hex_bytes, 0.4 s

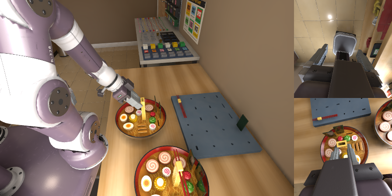R -50 421 442, 58 81 6, 9 1 -100, 27. L -444 500 545, 0 100 0, 100 0 -10, 94. Base. Camera 594, -2 67 75, 100 3 0

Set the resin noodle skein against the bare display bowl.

7E1800832800800800FF5800800800800800800000800800800
